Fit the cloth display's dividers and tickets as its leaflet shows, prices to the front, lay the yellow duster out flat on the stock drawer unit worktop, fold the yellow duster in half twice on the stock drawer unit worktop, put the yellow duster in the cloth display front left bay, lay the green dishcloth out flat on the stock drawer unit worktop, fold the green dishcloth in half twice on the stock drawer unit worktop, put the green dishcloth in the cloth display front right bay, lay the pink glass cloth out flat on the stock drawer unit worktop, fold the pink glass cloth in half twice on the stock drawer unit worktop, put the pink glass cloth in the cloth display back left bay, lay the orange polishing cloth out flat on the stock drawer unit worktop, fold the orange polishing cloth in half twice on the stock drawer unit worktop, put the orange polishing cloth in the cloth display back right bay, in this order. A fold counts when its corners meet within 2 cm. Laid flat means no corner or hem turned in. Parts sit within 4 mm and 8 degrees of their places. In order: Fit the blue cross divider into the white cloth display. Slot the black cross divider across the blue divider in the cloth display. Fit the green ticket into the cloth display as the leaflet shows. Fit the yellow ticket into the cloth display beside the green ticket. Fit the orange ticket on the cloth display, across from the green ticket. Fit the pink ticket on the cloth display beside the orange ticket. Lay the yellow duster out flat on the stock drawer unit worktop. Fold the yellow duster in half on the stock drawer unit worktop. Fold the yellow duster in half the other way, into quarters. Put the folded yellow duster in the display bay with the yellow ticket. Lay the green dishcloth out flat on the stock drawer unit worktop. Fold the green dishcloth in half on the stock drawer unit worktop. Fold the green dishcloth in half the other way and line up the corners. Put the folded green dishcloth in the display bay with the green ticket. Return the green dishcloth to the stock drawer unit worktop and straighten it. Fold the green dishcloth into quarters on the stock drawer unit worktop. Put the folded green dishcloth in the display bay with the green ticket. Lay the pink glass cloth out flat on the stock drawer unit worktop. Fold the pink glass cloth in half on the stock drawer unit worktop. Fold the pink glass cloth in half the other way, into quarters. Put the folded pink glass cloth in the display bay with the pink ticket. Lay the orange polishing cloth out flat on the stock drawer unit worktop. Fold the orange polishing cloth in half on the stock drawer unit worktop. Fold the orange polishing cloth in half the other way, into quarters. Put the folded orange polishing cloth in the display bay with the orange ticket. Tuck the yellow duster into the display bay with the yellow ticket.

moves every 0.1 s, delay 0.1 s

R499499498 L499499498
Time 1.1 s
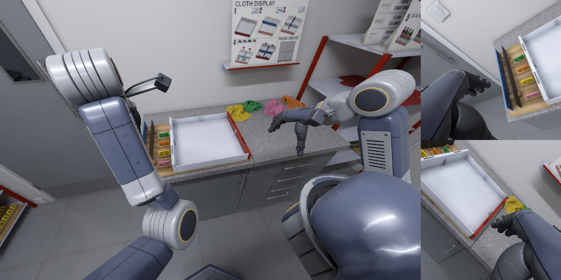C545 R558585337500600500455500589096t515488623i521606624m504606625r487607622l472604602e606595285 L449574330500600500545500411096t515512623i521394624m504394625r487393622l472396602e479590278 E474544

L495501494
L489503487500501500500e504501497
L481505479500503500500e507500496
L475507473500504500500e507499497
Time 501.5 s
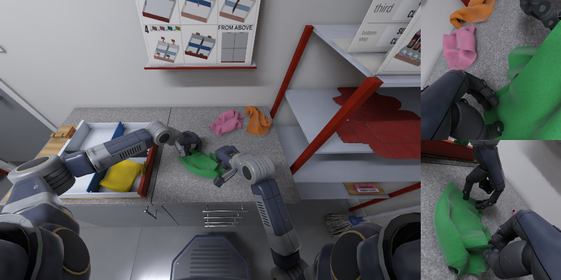C552 R511642328493599512451486586000t516546621i517557625m505548622r490543556l478541551e555634238 L480654352500600500424500435021t515471624i524435625m506435625r490460566l478461559e398590289 E500552

L501502499t500495499i500501500m500502499r500499500l501500500
L500502499t501486496i499506498m500506498r500500498l500500499
L500502499t502480492i499510497m499510496r500500497l500500497
L500502500t503479490i498512496m499511495
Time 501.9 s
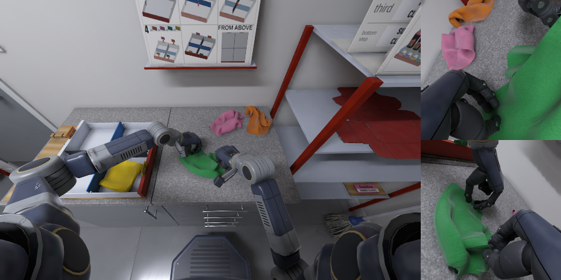C552 R511642328493599512451486586000t516546621i517557625m505548622r490543556l478541551e555634238 L480655352500600500424500435004t516459621i523440624m506441623r490460564l479460558e399591289 E500552

Lt501490496i499506498m500506498r500500497
L501501499t500500501i500502500m500501501r500500497l501499498
L501502499t498519507i501493503m501491505r500501503l500501503
L500499499i501493503r500501503l500501503
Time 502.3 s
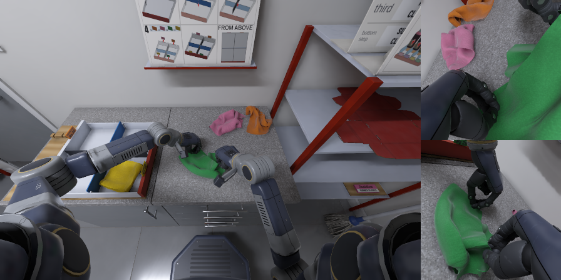C552 R511642328493599512451486586000t516546621i517557625m505548622r490543556l478541551e555634238 L480655352500600500424500435000t517451619i523444623m506446622r490460561l479460555e399591289 E500552

Li501491503m500492503
Lt500508502i501492502m500495501r500500502l500500502
L501501499t500505501i501494501m500496501
Lt500505501
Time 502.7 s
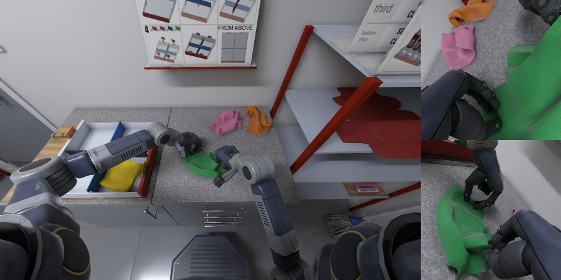C552 R511642328493599512451486586000t516546621i517557625m505548622r490543556l478541551e555634239 L480655352500600500424500435016t515468624i523438625m506437625r490461565l479461559e399591289 E500552

Lr500499501
Li501496501
Lt500501500i501497501m500499500
L500499499t500495500i500504500m500505500
L500495499i500505500
L501490499t500495500i500506500m500505500
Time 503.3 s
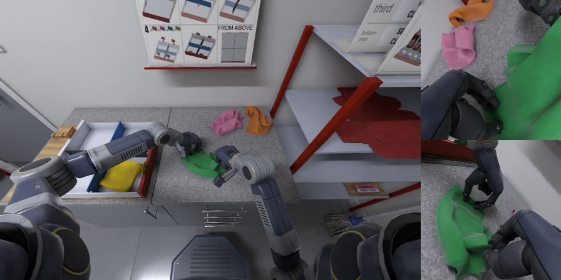C552 R511642328493599512451486586000t516546621i517557625m505548622r490543556l478541551e555634239 L480654352500600500424500435014t515468625i524438626m506439626r490460566l479461560e399591289 E500552

L501485499t500495500i500506500m500505500
L500482499t500495500i500506500m500505500
L500481499t500495500i500506500m500505500
L500484499t500495500i500505500m500505500
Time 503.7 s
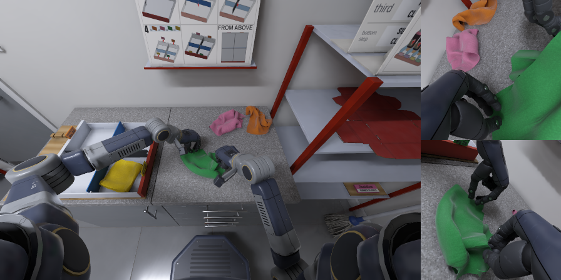C552 R511642328493599512451486586000t516546621i517557625m505548622r490543556l478541551e555634238 L480648352500600500424500435001t515462625i524446626m506445626r490460566l479461560e397588289 E500552

L501489499t500492497i499505498m500504498
L501494499t502478491i497512495m499511494r500500497l501499498
L501497499t504467482i495517491m498516490l501500497
Lt505466480i494517491m498517490r500500497l501500497
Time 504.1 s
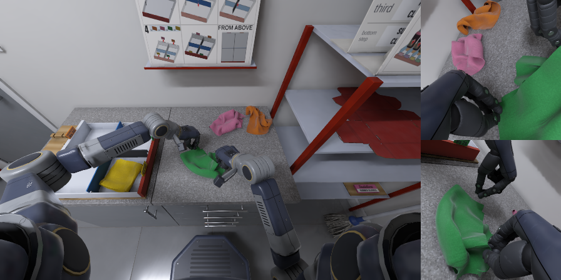C552 R511642328493599512451486586000t516546621i517557625m505548622r490543556l478541551e555634238 L480644352500600500424500435000t515456623i524450625m506450624r490460565l479461559e397587290 E500552

Lt505468482r500500497l500500497
Lm498515491
L501502499t504475486i494513494m499512493
L502504499t501488494i496505497m499505497r500500502l500500502e502499502
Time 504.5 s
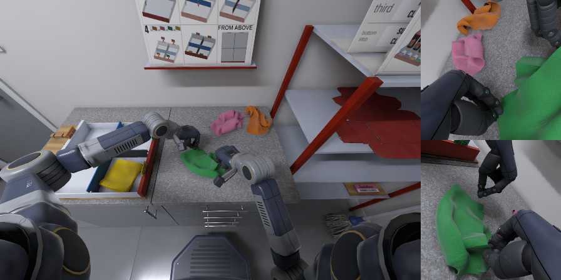C552 R511642328493599512451486586000t516546621i517557625m505548622r490543556l478541551e555634238 L480644352500600500424500435000t516452622i525452624m506451624r491460561l479461555e397587290 E500552

L503508498t499511502i498492501m501491501l500500504e503501502
L504510498t499525504i499479502m501480503
L504512498t500526504i500483501m501483502r500500502
L503513498t499524504i501488501m501484503l500500501
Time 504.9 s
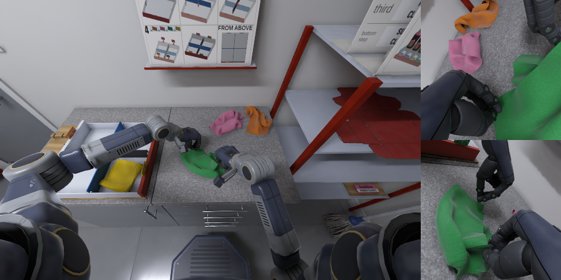C552 R511642328493599512451486586000t516546621i517557625m505548622r490543556l478541551e555634238 L481648352500600500424500435005t516461623i525440625m506441624r491460564l479461559e398589290 E500552

L502511498i499494500r500500502
L501508499m500496500
hold
L500501499
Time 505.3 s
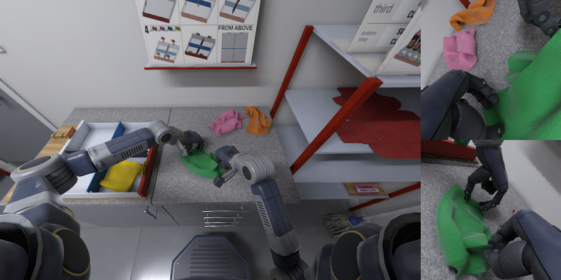C552 R511642328493599512451486586000t516546621i517557625m505548622r490543556l478541551e555634238 L482653352500600500424500435030t515476624i524431626m506431625r491460566l479461559e399591289 E500552

hold
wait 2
L501502499
L501507499
L501508499
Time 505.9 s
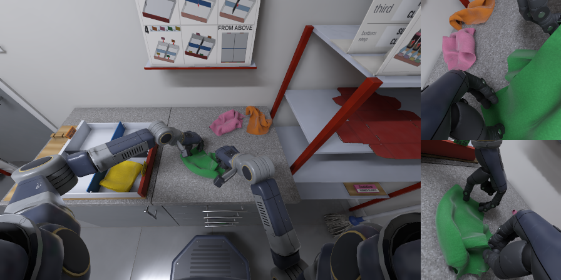C552 R511642328493599512451486586000t516546621i517557625m505548622r490543556l478541551e555634238 L482654352500600500424500435030t515476625i524430626m506430625r491460566l479461559e400592289 E500552

L500505499t500498500i500502500
L500503499t500493499i500503500m500502500
Lt501482496i499508498m500507498r499500498l500500498
Lt502474491i498513496m500512496r500500497l501500497
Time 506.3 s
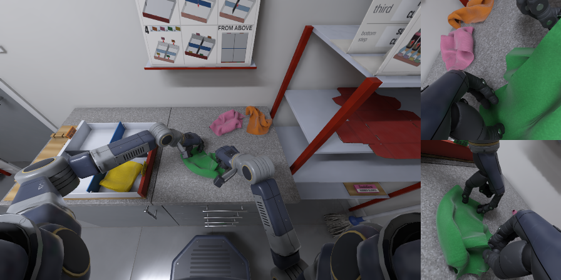C552 R511642328493599512451485586000t516546621i517557625m505548622r490543556l478541551e555634239 L482655352500600500424500435025t515472624i524432625m506432625r491460566l479461559e400592289 E500552

Lm500511496r500500497
Lt503479490i499512496m499511495r500500497l501499497
L500501498t502486494m499508497r500500497
Lt502489496i499508498m500507498r500500497l500500498
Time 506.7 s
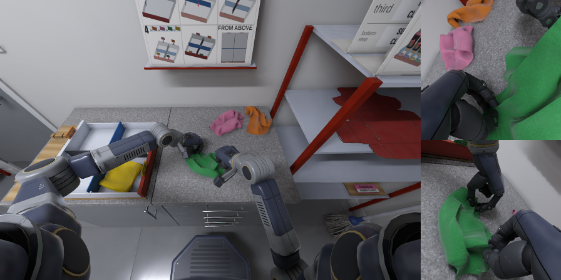C552 R511642328493599512451486586000t516546621i517557625m505548622r490543556l478541551e555634238 L482656352500600500424500435000t516454619i523441623m506441622r490460562l479460556e400593289 E500552

L500502498t501492498i499507499m500505499r500500497l500500498
Lt500497500i500506500m500503500l500500498
Lt500500501i500504500m500502500r500499498l500499498
Lt500498500i500505499m500503499l500499498
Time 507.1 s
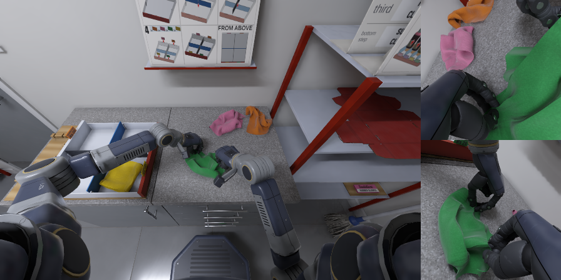C552 R511642328493599512451486586000t516546621i517557625m505548622r490543556l478541551e555634239 L482656352500600501424501435000t517455621i523442624m506442623r490460558l479460553e400593289 E500552

Lt499500501i500503499m500502500r499499498
Lt500491497i499507498m500506498r499498499
L500502497t502481491i498512495m499511495
Lt503476487i497516494m499514493
Lt503475486i497516493m499514493r500499499
Lt503475486i497517493l500499500
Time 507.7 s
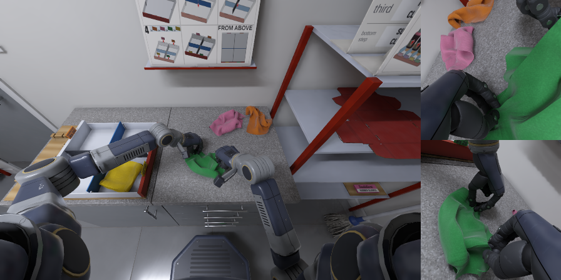C552 R511642328493599512451486586000t516546621i517557625m505548622r490543556l478541551e555634238 L482655352500600500424500435000t516455621i523442625m505444623r490457557l478459551e400593289 E500552

Lt503474485m500513493
Li497518493
Lm501513493
hold
L499503499t503473485
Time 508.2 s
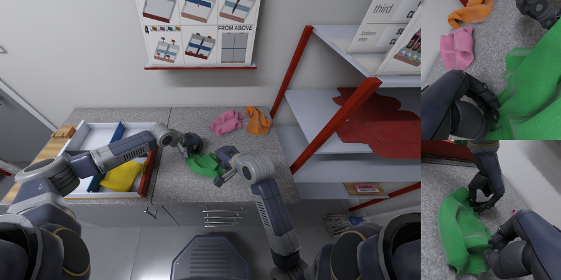C552 R511642328493599512451485586000t516546621i517557625m505548622r490543556l478541551e555634239 L482655352500600500424500435000t517455621i523443625m508445623r490457556l478458551e400593289 E500552

Li497518492m497513493
hold
R501499500 L499499499m498514493
R502498501500499500500 L499492498500499500500
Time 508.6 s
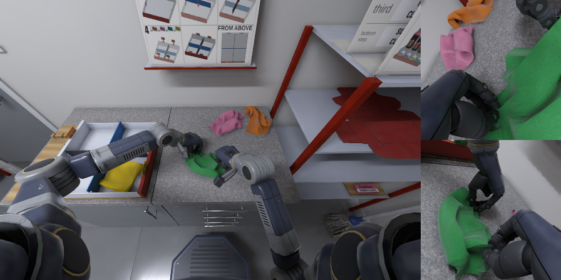C552 R511642328493599512451486586000t516546621i517557625m505548622r490543556l478541551e555634239 L482655352500600500424500435000t516454621i523443625m503447623r490457556l478458551e400593289 E500552

R502497501500498500500 L498484498501498499500i497519492
R503497501500498500500 L498476498503497498500
R504493503500497500500 L496472497503496497500
R503488505501497501500 L495472496502494497500t504473485
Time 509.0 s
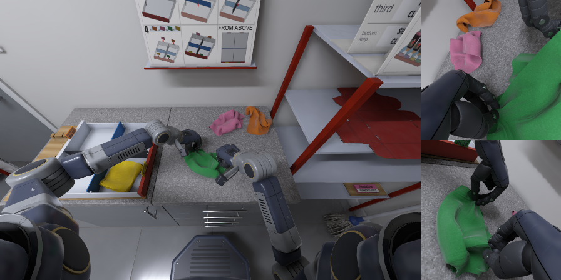C552 R512641329492599512448486584000t516546621i517557625m505548622r490543556l478541551e556634240 L481648351502600503426504433000t516454621i522443625m503449622r490457556l478458551e398591287 E500552

R503484508501497501500 L495474496503493498500e491493494
R503481509501497501500 L495474495503492498500
R504480509501497501500 L494474495502492498500
R503481509501497501500 L493473495502491498500t504473484i498520491
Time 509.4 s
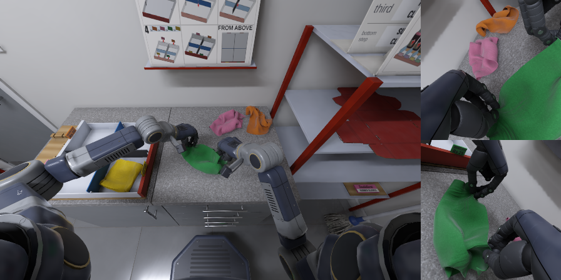C552 R513633333490599513444484581000t516546621i517557625m505548622r490543556l478541551e564633252 L478635349506600508436509424000t516454621i522442625m503449623r490457556l478458551e392589283 E500552

R502480508501498501500 L495473495502492498500
R502478507501498501500 L496474496502494498500
R501475506501498501500 L497474497502495499500e496490501
R500474506 L498473498502496499500e496487504
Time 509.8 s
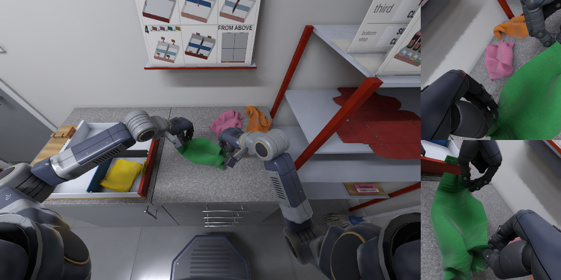C552 R514623337489598514442482579000t516546621i517557625m505548622r490543556l478541551e569629264 L476623348508599512444514418000t515453621i518442625m503449622r490457556l478458551e390586281 E500552

R500473505501499500500 L499473498501497499500
R501473504501499501500 L499473498501497499500
R501473504501499501500 L499473498501497500500
R500474504 L499473497501497500500
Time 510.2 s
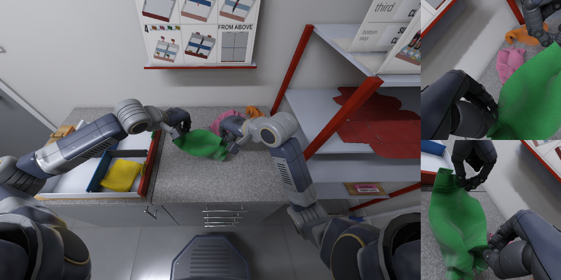C552 R514611340488598515441480578000t516546621i517557625m505548622r490543556l478541551e573623276 L475611348508599514448516416000t515453621i518442625m503449622r490457556l478458551e389581283 E500552

R501474505501499500500 L499473497502497499500
R501474505 L499474498501498499500e498486504
R501473505500499501500 L498474498501498499500e498483504
R500473505 L498473498501497499500
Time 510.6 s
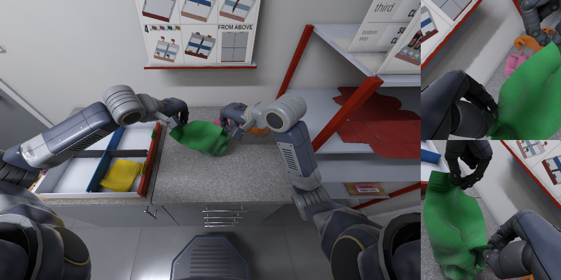C552 R514599342487598516440480578000t516546621i517557625m505548622r490543556l478541551e575616288 L474599347509598516452518414000t515453621i518442625m503449622r490457556l478458551e388575284 E500552

R500477504501499501500e504482517 L498477497501497500500
R500483502 L499483497501498500500
R501490500 L500490498
hold
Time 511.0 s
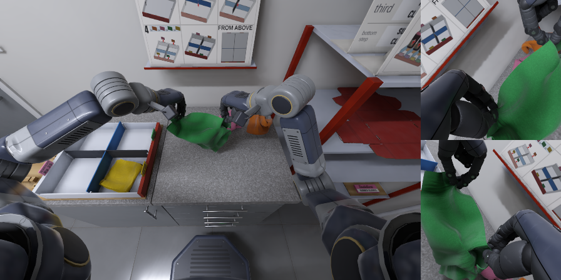C552 R514592344486598516440479577000t516546621i517557625m505548622r490543556l478541551e576610293 L474592347509598517455520413000t515453621i518442625m503449622r490457556l478458551e388571285 E500552

hold
hold
L501499499
hold
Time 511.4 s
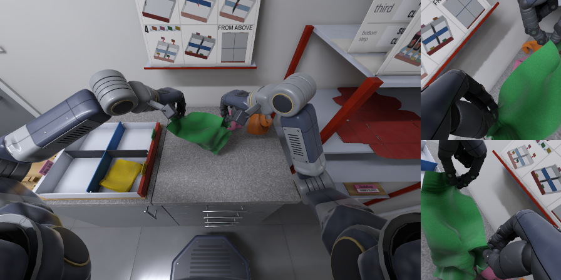C552 R514592344486598516440479577000t516546621i517557625m505548622r490543556l478541551e576610293 L474592347509598517455520413000t515453621i518442625m503449622r490457556l478458551e388571285 E500552

hold
hold
hold
hold
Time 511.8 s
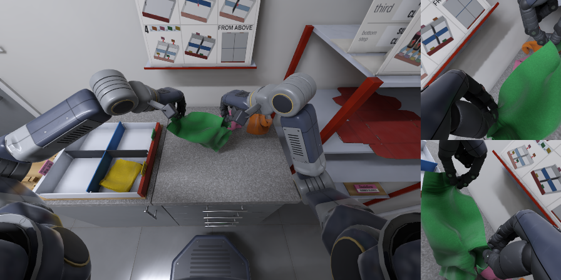C552 R514592344486598517440479577000t516546621i517557625m505548622r490543556l478541551e576610293 L474592347509598517455520413000t515453621i518442625m503449622r490457556l478458551e388571285 E500552

hold
hold
hold
hold
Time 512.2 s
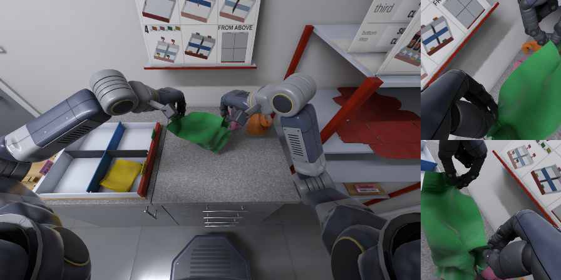C552 R514592344486598516440479577000t516546621i517557625m505548622r490543556l478541551e576610293 L474592347509598517455520413000t515453621i518442625m503449622r490457556l478458551e388571285 E500552

hold
hold
hold
hold
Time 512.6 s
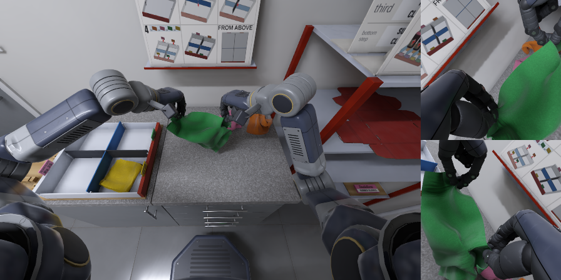C552 R514592344486598516440479577000t516546621i517557625m505548622r490543556l478541551e576610293 L474592347509598517455520413000t515453621i518442625m503449622r490457556l478458551e388571285 E500552

hold
hold
hold
hold
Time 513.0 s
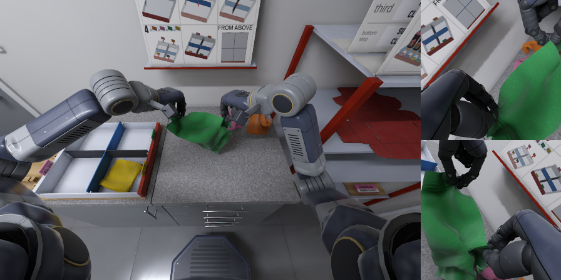C552 R514592344486598517440479577000t516546621i517557625m505548622r490543556l478541551e576610293 L474592347509598517455520413000t515453621i518442625m503449622r490457556l478458551e388571285 E500552

hold
hold
hold
hold
hold
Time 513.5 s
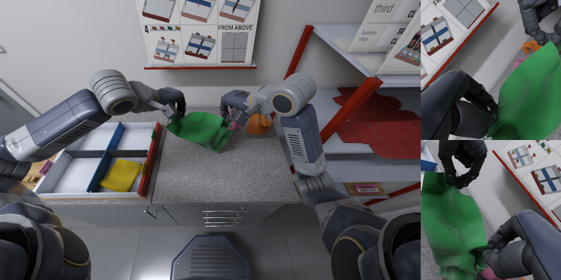C552 R514592344486598517440479577000t516546621i517557625m505548622r490543556l478541551e576610293 L474592347509598517455520413000t515453621i518442625m503449622r490457556l478458551e388571285 E500552

hold
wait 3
R501500500 L500500500
R501502505 L500502504
R501505512500500499500 L501505510
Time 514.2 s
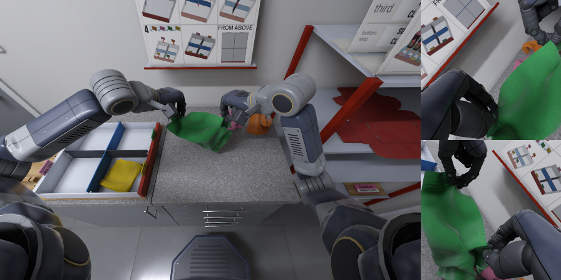C552 R514593345486598517440479577000t516546621i517557625m505548622r490543556l478541551e576611293 L474592348509598518455520413000t515453621i518442625m503449622r490457556l478458551e388571286 E500552

R502509518499500499500 L501509517499500501500
R503511523 L500512521
R503512525499500500500 L501513522499500500500
R502512524499500499500 L501512523
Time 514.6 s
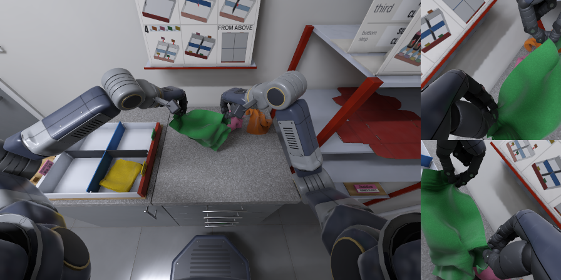C552 R515597355488598515440481577000t516546621i517557625m505548622r490543556l478541551e575610294 L473597357508598516455518413000t515453621i518442625m503449622r490457556l478458551e391574289 E500552

R502511523 L501511523499500501500e509501510
R502512522 L500513520e508500509
R501518511 L500518510501500500500e503509500
R500524499502500501500 L499524500503501499500e498519492
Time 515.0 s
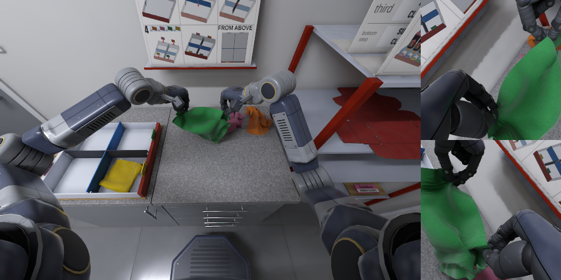C552 R515604363488598514439482577000t516546621i517557625m505548622r490543556l478541551e575611293 L473604365508599515454516412000t515453621i518442625m503449622r490457556l478458551e394576291 E500552

R500527494504500502500 L499526494504502498500e497522488
R501528493504500502500 L500527492503502498500e497522487
R501526493503500502500 L500526493503501498500e499521487
R501526491502500502500 L500526492503501498500e498521485
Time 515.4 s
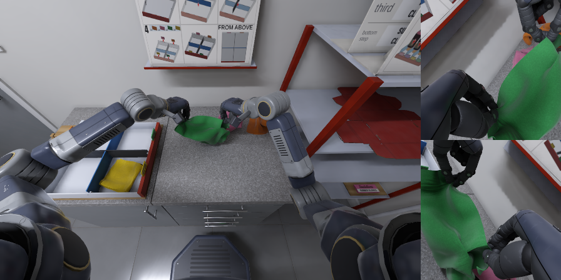C552 R515614362486597518440477577000t516546621i517557625m505548622r490543556l478541551e574618286 L473614364510598519453521414000t515453621i518442625m503449622r490457556l478458551e393582287 E500552

R501524487503499503500 L501524486503502498500
R501522482503499503500 L500522481503502498500
R501521479503499502500 L500520478503502498500
R501520479503499502500 L500521478503503499500
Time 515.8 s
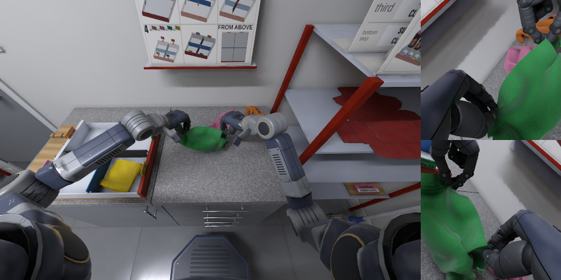C552 R515626355482596522440471575000t516546621i517557625m505548622r490543556l478541551e570628268 L474626356514596523451527417000t515453621i518442625m503449622r490457556l478458551e391594275 E500552

R501521479502499502500 L500521479503503499500
R501521479502498502500 L500521480503502498500
R501520479502498502500 L500520479503502498500
R500518478502499502500 L500518477502503499500
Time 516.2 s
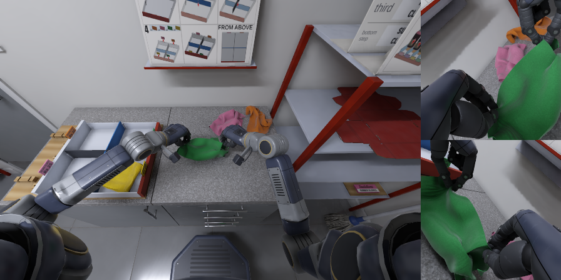C552 R516634347478594525440467573000t516546621i517557625m505548622r490543556l478541551e565632255 L474634349517595527449532420000t515454621i518442625m503449622r490457556l478458551e391601266 E500552

R500516476502499501500 L500515476501503499500e497505476
R501514475 L500513475501502499500e497503476
R501514474501499500500 L501513474501502499500
R501513473500498501500 L501513474501503499500
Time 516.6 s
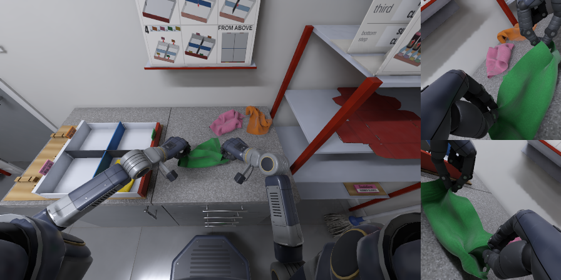C552 R516642336476593528439464571000t516546621i517557625m505548622r490543556l478541551e550633235 L474642338520594529447535423000t515454621i518442625m503449622r490457556l478458551e390605252 E500552

R501513474500498501500 L500513474501503500500
R500513475 L500512475500502500500
R500510480501499500500 L500510480500502499500
R501506486e483493486 L500507486
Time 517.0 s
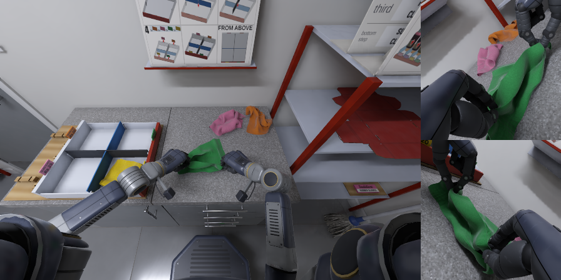C552 R516648326475593528438462569000t516546621i517557625m505548622r490543556l478541551e539629222 L474647328522593529444536425000t515454621i518442625m503449622r490457556l478458551e390605242 E500552

R501503492e490496494 L500503493500501500500
hold
hold
hold
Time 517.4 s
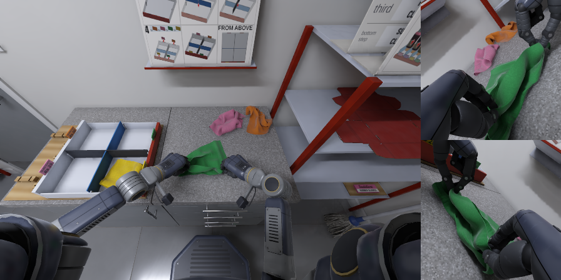C552 R516648324475593528438463569000t516546621i517557625m505548622r490543556l478541551e537628220 L474648326522593529444537426000t515453621i518442625m503449622r490457556l478458551e389605240 E500552

hold
hold
R500499499500500501500
R500499500
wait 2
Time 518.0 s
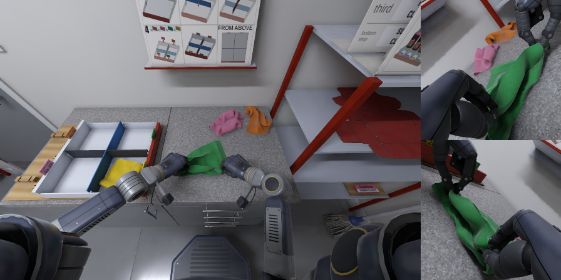C552 R516648324474593528438462569000t516546621i517557625m505548622r490543556l478541551e537628221 L474648326522593529444536426000t515453621i518442625m503449622r490457556l478458551e389605240 E500552

hold
L495506497499500501500
L489511495498500502500t504473485
L492508496498500502500t503482491i503516494m502506496r500501502l501501501
